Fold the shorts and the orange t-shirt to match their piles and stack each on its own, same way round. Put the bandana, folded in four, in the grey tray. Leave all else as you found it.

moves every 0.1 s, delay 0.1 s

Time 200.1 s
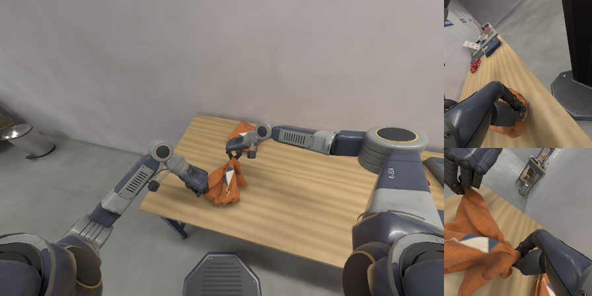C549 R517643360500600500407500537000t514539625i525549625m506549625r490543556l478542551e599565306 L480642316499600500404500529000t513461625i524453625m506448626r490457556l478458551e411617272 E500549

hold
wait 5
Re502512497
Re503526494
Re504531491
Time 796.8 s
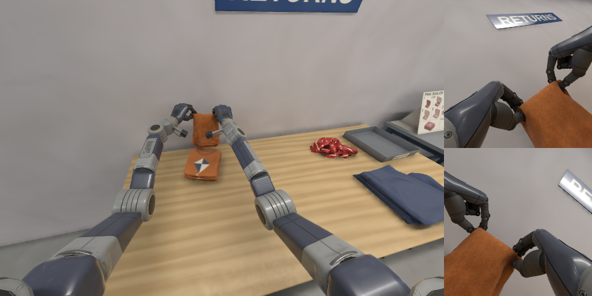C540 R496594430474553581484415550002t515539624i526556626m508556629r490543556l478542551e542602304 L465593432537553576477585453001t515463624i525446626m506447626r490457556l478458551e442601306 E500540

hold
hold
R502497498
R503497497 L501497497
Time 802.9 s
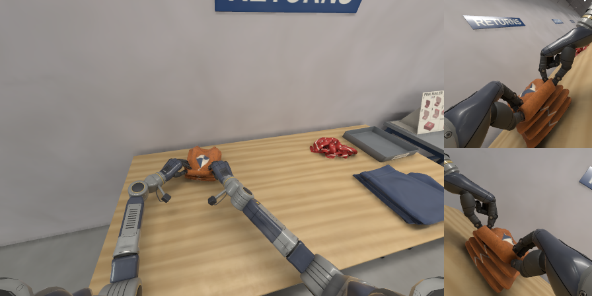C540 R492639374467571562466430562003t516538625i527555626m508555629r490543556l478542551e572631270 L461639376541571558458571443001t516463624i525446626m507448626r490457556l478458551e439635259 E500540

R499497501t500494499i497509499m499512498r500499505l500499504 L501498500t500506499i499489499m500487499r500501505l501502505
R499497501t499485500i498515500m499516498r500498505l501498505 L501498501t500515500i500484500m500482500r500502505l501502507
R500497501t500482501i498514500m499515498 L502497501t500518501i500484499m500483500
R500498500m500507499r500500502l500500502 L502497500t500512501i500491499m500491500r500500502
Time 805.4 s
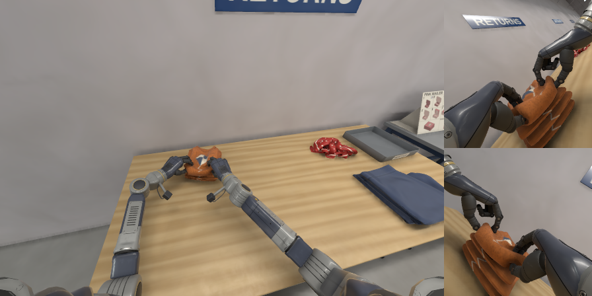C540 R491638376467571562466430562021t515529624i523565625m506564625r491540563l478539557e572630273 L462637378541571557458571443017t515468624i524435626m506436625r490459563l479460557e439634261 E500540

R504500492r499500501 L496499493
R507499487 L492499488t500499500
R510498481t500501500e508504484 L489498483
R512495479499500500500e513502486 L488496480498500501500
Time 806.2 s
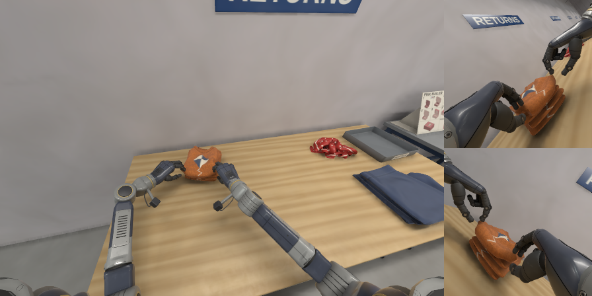C540 R499635364469575558464434566023t515528624i524565625m506566625r490540565l478540559e580630265 L454634366538576553456565438015t515467624i524436625m506437625r490460564l479460558e440636254 E500540

R517483486493499496500i500504500l501499501 L493483483493499505500t500510500
R515482490492499496500 L495481486493499505500l500501501
R512481495491498495500 L497481492493499505500
R510481500491497494500 L500481498491500506500
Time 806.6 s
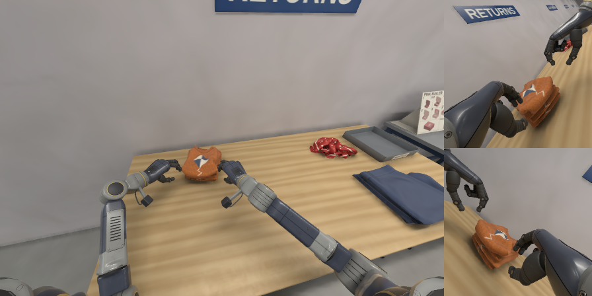C540 R506628359473583548459445573033t515523624i524571625m506571625r490540566l479539560e592622271 L451627359531584545453555431033t515477624i524429625m506429625r490460566l478461560e439636255 E500540

R507480504490496494500 L501480502490500507500
R506479507489495493500 L502480504489500507500
R505478509489495492500 L503479506489500507500e476482534
R504477512489495493500 L502477509489500507500
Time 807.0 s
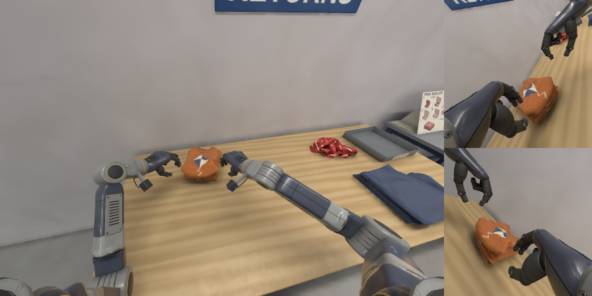C540 R510620360479592533450461577033t515523624i524571625m506571625r490540566l479539560e600606286 L451619360522592532448538424033t515478624i524429626m506429625r490460566l478461560e432632265 E500540

R502476516489495493500e498452532 L503476512490500508500
R501477517490496494500 L505478513491501507500
R500482515492497495500 L504482512493500505500
R499488509495498497500 L503488508495500503500
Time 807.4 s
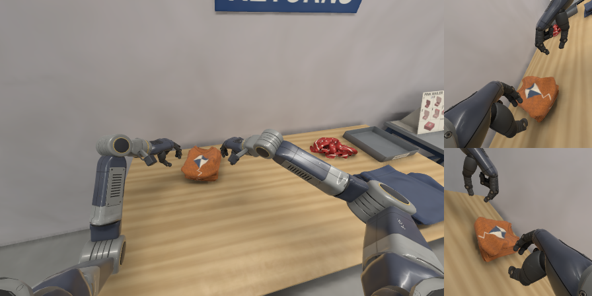C540 R511610367487598517442479578033t515523624i524571625m506571625r490540566l479539560e600586299 L452610364512598517445521419033t515478624i524429626m506429625r490460566l478461560e424621281 E500540

R499494503498499499500 L502494503
hold
L500499498
hold
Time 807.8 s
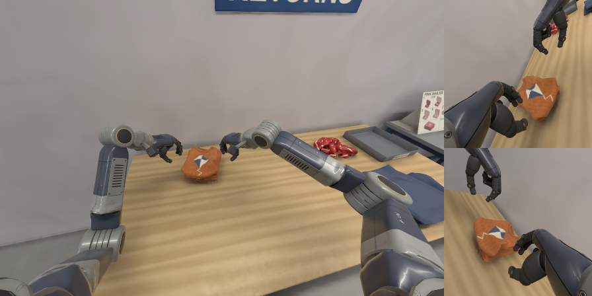C540 R511608369489598514440482578033t515523624i524571625m506571625r490540566l479539560e598582302 L453608366510599514444517419033t515478624i524429626m506429625r490460566l478461560e422616286 E500540

hold
hold
hold
L500500499
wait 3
Rt512505500i501510501m500504501
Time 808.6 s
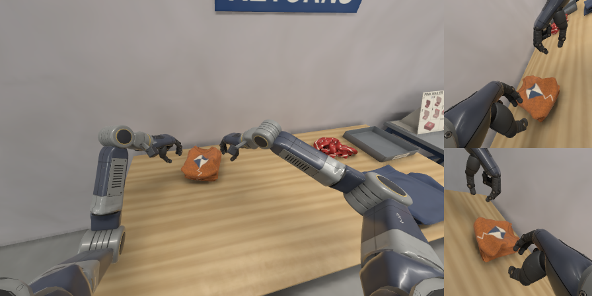C540 R511608369489598514440482578033t515523624i524571625m506571625r490540566l479539560e598582302 L453608366510598514444517419033t515478624i524429626m506429625r490460566l478461560e422617286 E500540

Rt538523493i502532498m500517503r500500515l500500502
Rt550543479i502557484m500551498r498520544l497506526
Rt537557463i501553477m498566484r492569549l489537544
Rt502560456i500535477m498552479r493600514l478573526
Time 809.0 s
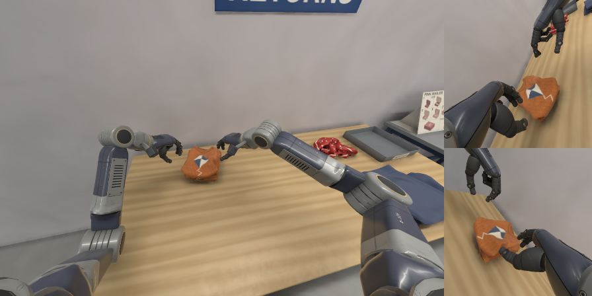C540 R510608369489598514440482578045t563554612i526618618m506609628r489549601l481542578e598582302 L453608366510598514444517419033t515478624i524429626m506429625r490460566l478461560e422617286 E500540

Rt487540469i500515486r496576489l484574497
R501499499t487518486i500507493m499510491l496541485
Rt493504498i501504496m500507493r500510491l500514489
R500499499t497501501r500506493l501506494
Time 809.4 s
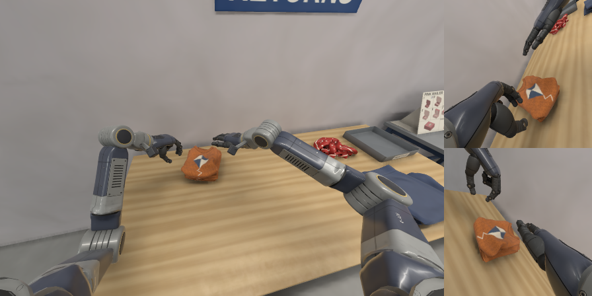C540 R511608369489598514440482578028t558603574i526642598m504648607r483639604l460618590e598582302 L453608366510598514444517419033t515478624i524429626m506429625r490460566l478461560e422617286 E500540

R494501502501502501500t498501501m500503497 L498498495
R488503506503506501500m500502498 L494497491499500501500
R480507510504509502500 L489496487
R474509514505512503500 L485495483
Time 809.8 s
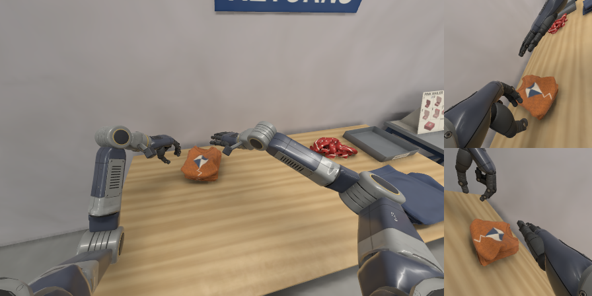C540 R507609371489598517445479581030t556604575i527644597m504653602r483645597l460623585e595582303 L451608364509599513444516419033t515478624i524429626m506429625r490460566l478461560e422617285 E500540

R473512515506513503500e472508512 L485495482499499501500
R474513514507513503500e470509511 L485495483
R476515514507513503500e470512508 L487496485498500501500
R477517513506513502500 L487498487
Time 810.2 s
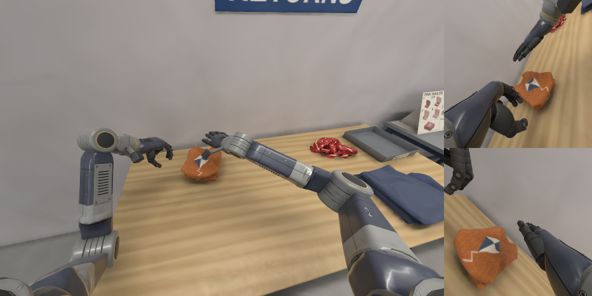C540 R496615378488595527463470588030t556604575i527644597m504653602r483645597l460623585e585586308 L444606357508599513445515418033t515478624i524429626m506429625r490460566l478461560e420618282 E500540

R478518513506511502500 L488498488499500501500
R479519513507510502500 L488499489499500501500
R481521512507509501500 L488499490
R482524511506509501500 L489499490499500501500
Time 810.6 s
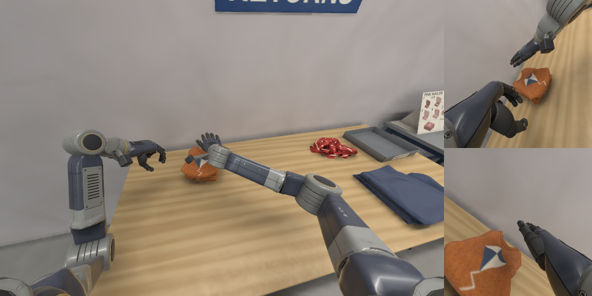C540 R486623385491592537478462590030t556604575i527644597m504653602r483645597l460623585e571592310 L439606352507599511444513418033t515478624i524429626m506429625r490460566l478461560e418618280 E500540

R483526511506509501500 L490499491498500501500
R484527511506508501500e468507499 L490499492
R488523508505507501500 L492499494
R493516505504506501500 L495499496499500501500
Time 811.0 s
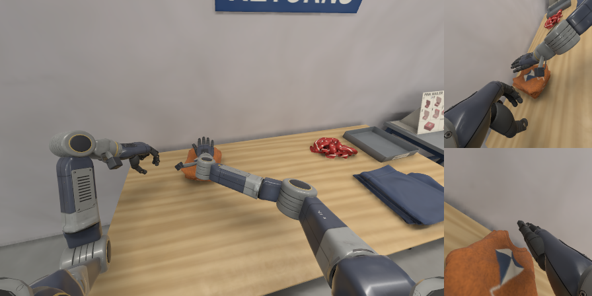C540 R479635390496589546490454588030t556604575i527644597m504653602r483645597l460623585e557596310 L434605349506599509444511418033t515478624i524429626m506429625r490460566l478461560e416618278 E500540

R497509502 L498499498
hold
hold
hold
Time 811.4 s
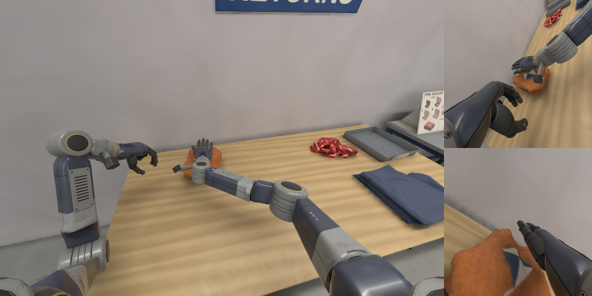C540 R477638392497588548494452588030t556604575i527644597m504653602r483645597l460623585e552598309 L433605348505600508444510417033t515478624i524429626m506429625r490460566l478461560e415618278 E500540

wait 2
L501499498
L502498498
R501499499
hold
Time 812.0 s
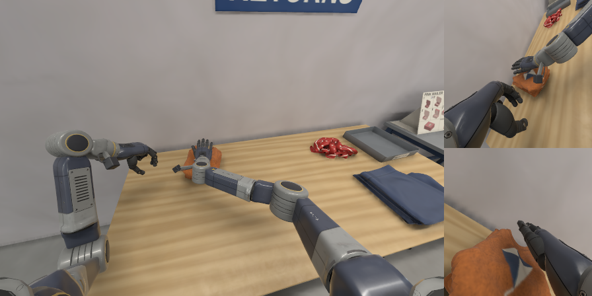C540 R477638392497588548494452588030t556604575i527644597m504653602r483645597l460623585e552598309 L433605348505600508444510417033t515478624i524429626m506429625r490460566l478461560e415618278 E500540

hold
R500508498
R500518496
R500522495
R500519496
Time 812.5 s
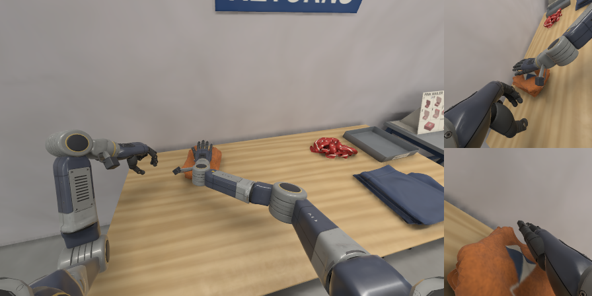C540 R477642391497588548494452588030t556604575i527644597m504653602r483645597l460623585e551599308 L433605348505600508444510417033t515478624i524429626m506429625r490460566l478461560e415618278 E500540

R500511497
R501503499
R501500499
hold
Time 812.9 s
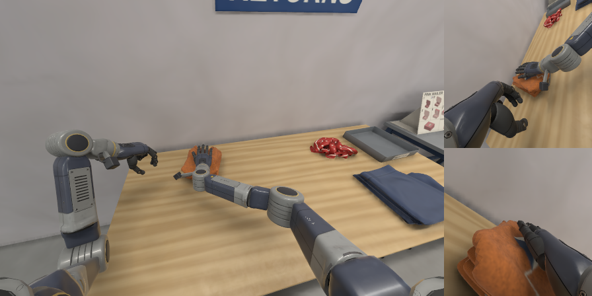C540 R476648390497588548494452587030t556604575i527644597m504653602r483645597l460623585e550601307 L433605348505600508444510417033t515478624i524429626m506429625r490460566l478461560e415618278 E500540

hold
R501500499
R501502499
R501504499
R501505499
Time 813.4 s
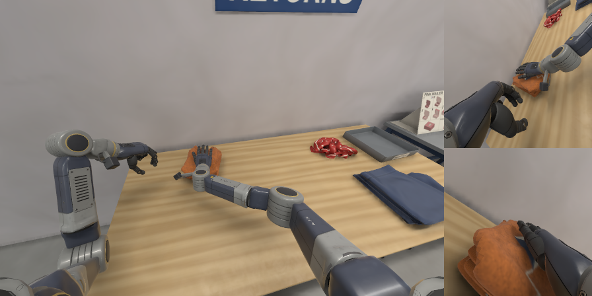C540 R476648390497588548494452588030t556604575i527644597m504653602r483645597l460623585e549601306 L433605348505600508444510417033t515478624i524429626m506429625r490460566l478461560e415618278 E500540

R501505499
R501505499
R501505499
R501504499
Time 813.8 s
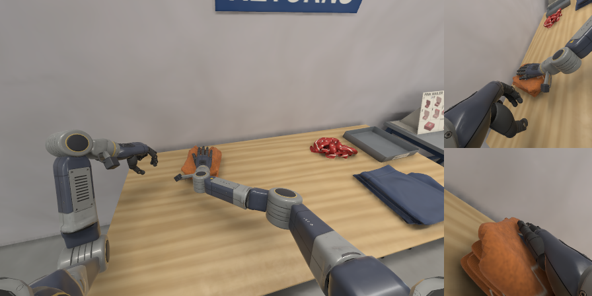C540 R476651390497588548494452588030t556604575i527644597m504653602r483645597l460623585e549602306 L433605348505600508444510417033t515478624i524429626m506429625r490460566l478461560e415618278 E500540

R501504500
R502504501
R502503502
R501501503
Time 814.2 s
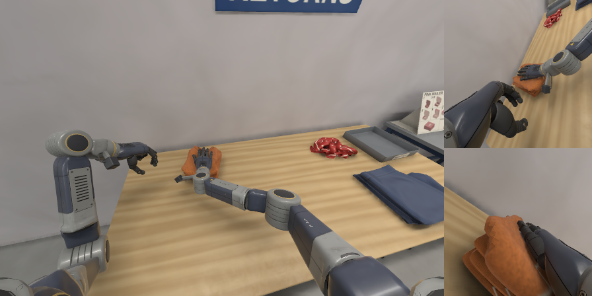C540 R477653391497588548494452588030t556604575i527644597m504653602r483645597l460623585e548603305 L433605348505600508444510417033t515478624i524429626m506429625r490460566l478461560e415618279 E500540

R501501505
R501501505
R501501504e495495502
R502501504
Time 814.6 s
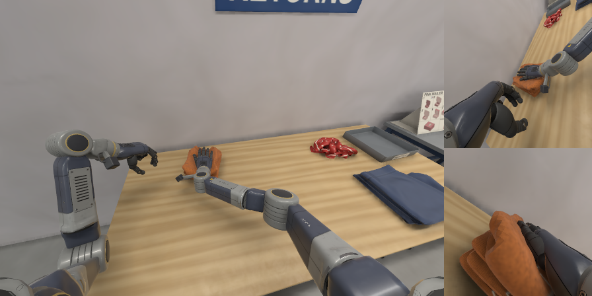C540 R477654393497588548494452588030t556604575i527644597m504653602r483645597l460623585e546602306 L433605348505600508444510417033t515478624i524429626m506429625r490460566l478461560e415618279 E500540

R502502504
R501503503
R501504501t499500499
R501505500
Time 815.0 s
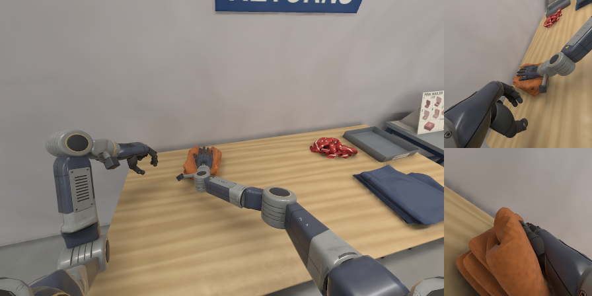C540 R477655395497588548494452588030t556604575i527644597m504653602r483645597l460623585e544601306 L433605348505600508444510417033t515478624i524429626m506429625r490460566l478461560e415618279 E500540

R501506499
R501506499t501500500
R501507499t500500501
R501508499t501500501
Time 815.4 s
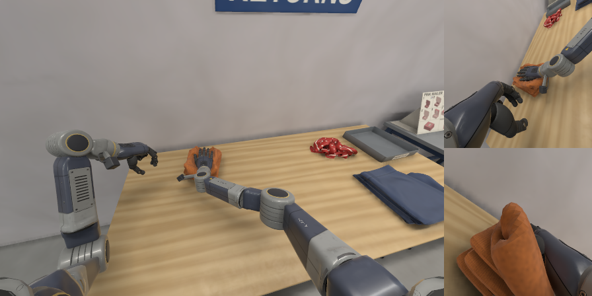C540 R477657396496588548494452587029t555604573i527644597m504653602r483645597l460623585e543602306 L433605348505600508444510417033t515478624i524429626m506429625r490460566l478461560e415618279 E500540

R502509499
hold
R502500500t501499501
Rl499499501
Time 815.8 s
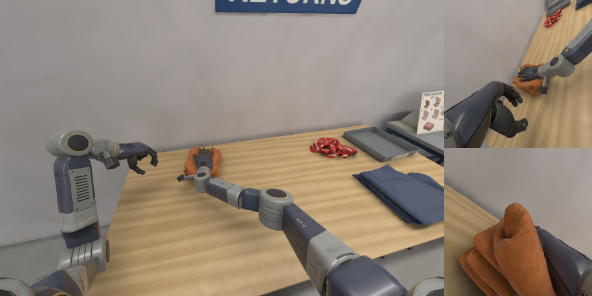C540 R476658396496588548494452587029t555605574i527644597m504653602r483645597l460623585e542602306 L433605348505600508444510417033t515478624i524429626m506429625r490460566l478461560e415618279 E500540

hold
hold
hold
hold
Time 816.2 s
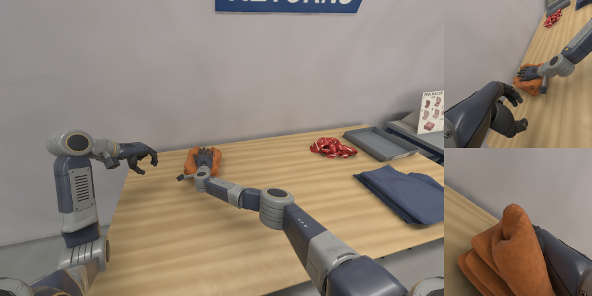C540 R476657396496588548494452587030t556604574i527644597m504653602r483645597l460623585e543602306 L433605348505600508444510417033t515478624i524429626m506429625r490460566l478461560e415618279 E500540

hold
R502495499l501500500
R502486498
R502477499
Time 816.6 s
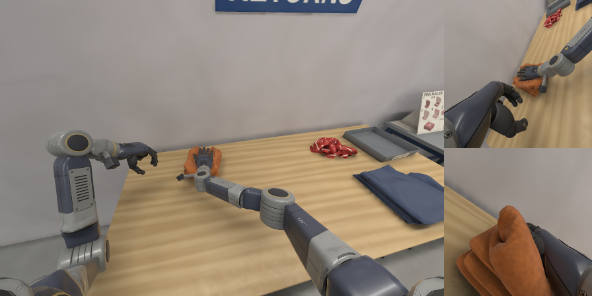C540 R477655396497588548494452588030t556604574i527644597m504653602r483645597l460622585e544601306 L433605348505600508444510417033t515478624i524429626m506429625r490460566l478461560e416618279 E500540

R501470499501500499500
R501468498500499499500t499500500
R503470497499497500500
R508472496498495500500e521491507
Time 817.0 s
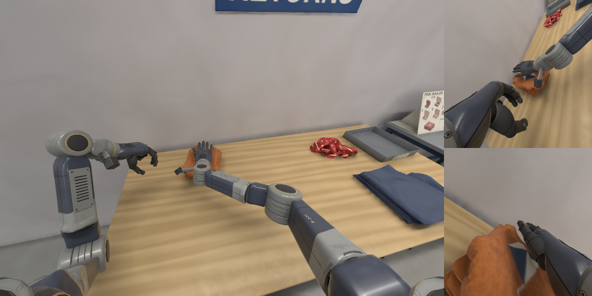C540 R477643395497588548493452587030t555604575i527644597m504653602r483645597l460623585e548599308 L433605348505600508444510417033t515478624i524429626m506429625r490460566l478461560e416618279 E500540

R514473493497493499500e528491506
R519475490496492499500e533493503
R523476488495492500500e535494501
R525477487495492499500e536493499
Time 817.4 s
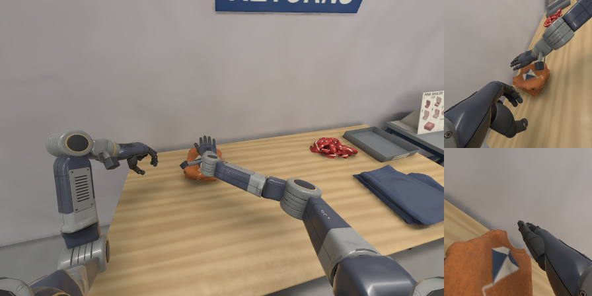C540 R483633392493590543483456588030t555604575i527644597m504653602r483645597l460623585e560596310 L433605348506600508444510417033t515478624i524429626m506429625r490460566l478461560e415618278 E500540

R525478486496492499500e535491498
R524479487496492499500
R524480488495491499500
R524481489494491498500
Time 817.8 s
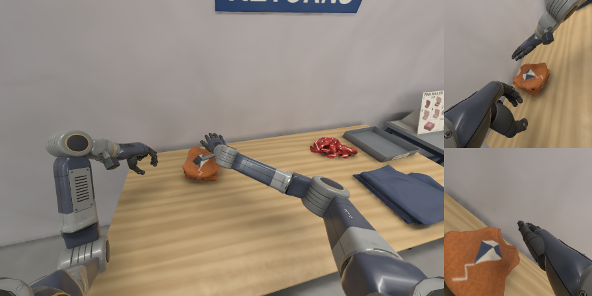C540 R493623386490593536471462588030t555604575i527644597m504653602r483645597l460623585e575593309 L433605348506600508444510417033t515478624i524429626m506429625r490460566l478461560e415618278 E500540

R524480490494491497500
R523481490494491497500
R524482489493491497500
R525483489493491497500e522480495
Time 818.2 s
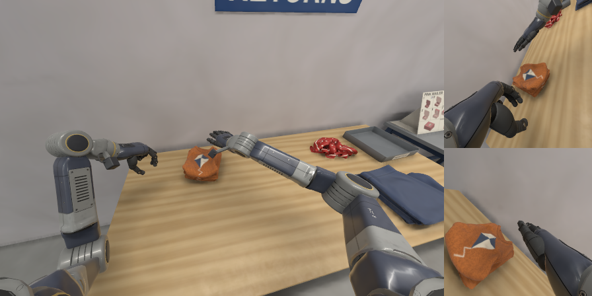C540 R503616382489596527458471586030t555604575i527644597m504653602r483645597l461623585e587586307 L433605348505600508444510417033t515478624i524429626m506429625r490460566l478461560e415618278 E500540

R526483490494491497500e521481494
R526484490494491497500
R525485489494491497500
R521488491495493498500
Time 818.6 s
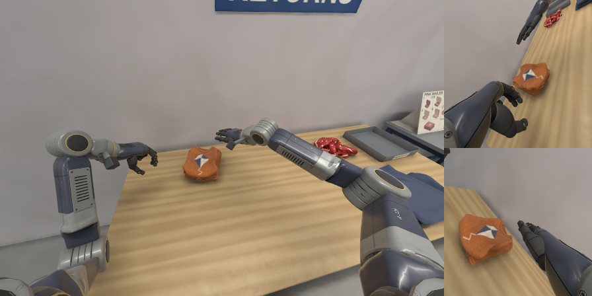C540 R514609377491598516445481581030t555604575i527644597m504653602r483645597l461623585e596579304 L433605348505600508444510417033t515478624i524429626m506429625r490460566l478461560e415618278 E500540

R516491493496495499500
R509495496498497499500
hold
hold
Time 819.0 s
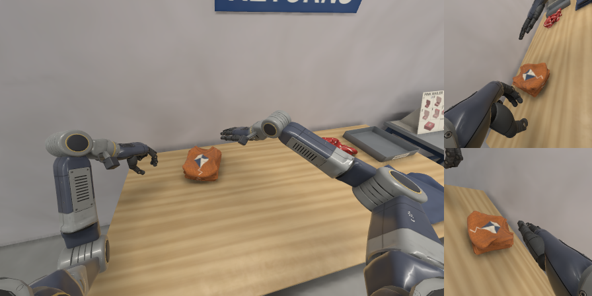C540 R520606375492599512439486578030t555604575i527644597m504653602r483645597l461623585e600576302 L433605348505600508444510417033t515478624i524429626m506429625r490460566l478461560e415618278 E500540

Rt501500500
R500500499t511492504i499495505m500498503r500499502
Rt523468520i498486514m501487511r500478517l500492507
Rt513438538i497472523m501474519r504426518l506458519
Rt479416545i498471520m502462519r507403482l515425500
